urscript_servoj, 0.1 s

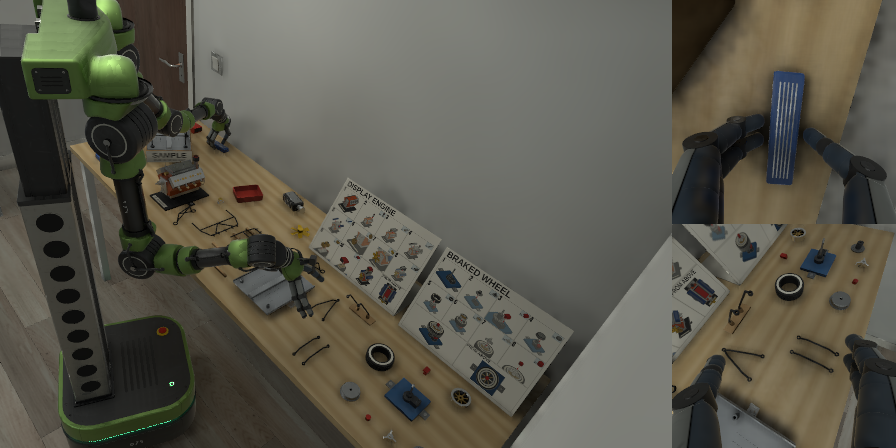R joints 32 -3 118 38 -75 84, 532 -431 161, 51 -39 -77, -60 -80 0, 126, tips 0 -75 146, 12 74 147, -12 74 147. L joints 49 33 52 8 -45 152, 507 722 19, -8 15 -98, 88 47 0, 42, tips 0 30 145, 12 -30 147, -12 -29 146. Torso joints 657. Base. Camera 63 -1285 1153, 40 69 -60, 91 -39 16
servoj([0.5501, -0.0546, 2.0587, 0.6566, -1.3103, 1.4682]) # right
rq_move(0) # right
set_thumb([0.000, -0.075, 0.146]) # right
set_index([0.012, 0.074, 0.147]) # right
set_middle([-0.012, 0.074, 0.147]) # right
servoj([0.8484, 0.5843, 0.9020, 0.1460, -0.7795, 2.6506]) # left
rq_move(169) # left
set_thumb([0.000, 0.030, 0.145]) # left
set_index([0.012, -0.030, 0.147]) # left
set_middle([-0.012, -0.029, 0.146]) # left
set_torso([0.657])
set_base([0.000, 0.000, 0.0000])

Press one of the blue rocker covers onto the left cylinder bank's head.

servoj([0.8489, 0.5831, 0.9010, 0.1470, -0.7769, 2.6490]) # left
set_thumb([0.000, 0.031, 0.145]) # left
set_index([0.012, -0.029, 0.147]) # left
set_middle([-0.012, -0.028, 0.146]) # left
set_base([0.000, 0.000, -0.0001])
